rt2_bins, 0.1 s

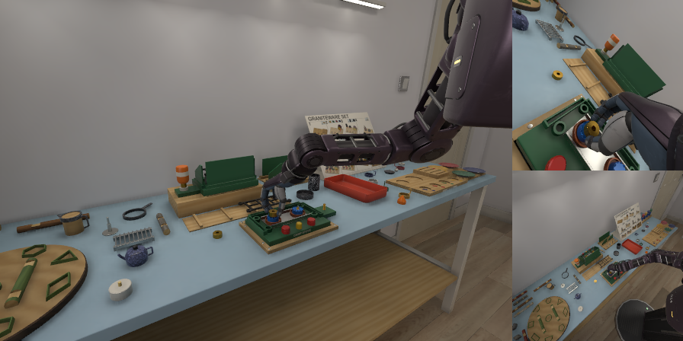R 436 -215 58, 0 0 -100, 98 -21 0, 22, tips 12 22 104, 20 57 105, 5 56 105, -8 33 50, -18 33 45. Base. Camera 144 316 355, 52 -80 -29, -84 -55 -1

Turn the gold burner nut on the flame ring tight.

0 128 128 128 129 128 128 174 128 128 128 128 128 128 128 128 128 128 128 128 128 128 128 128 128 128
